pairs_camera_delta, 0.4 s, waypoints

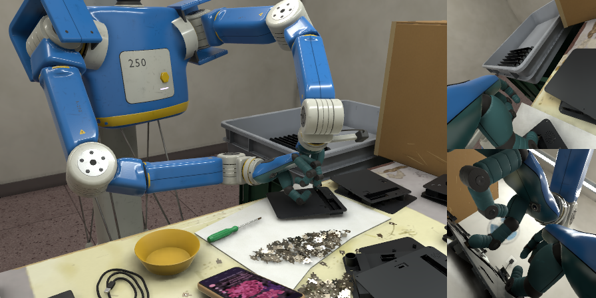R 192 90 814, 62 64 -45, 39 -75 -53, 10, tips 19 27 104, 18 62 108, 6 43 74. L 208 74 938, 8 92 39, 12 38 -92, 35, tips 15 -9 115, 15 -84 116, 6 -34 76. Base. Camera 1155, 0 -94 -33

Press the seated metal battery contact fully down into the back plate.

R: position x=+0 y=+5 z=+1 rotation rx=-0.4 ry=+0.0 rz=-0.1 grip=+6 thumb thumb_x=+0 thumb_y=-6 thumb_z=+1 index index_x=+0 index_y=+0 index_z=+0 middle middle_x=+0 middle_y=+0 middle_z=-1 | L: position x=+0 y=+1 z=+0 rotation rx=+0.2 ry=-0.1 rz=+0.2 grip=-1 thumb thumb_x=+0 thumb_y=+0 thumb_z=-1 index index_x=+0 index_y=+0 index_z=+0 middle middle_x=+0 middle_y=-1 middle_z=-1 | base forward=+0 left=+0 turn_left=+0.0
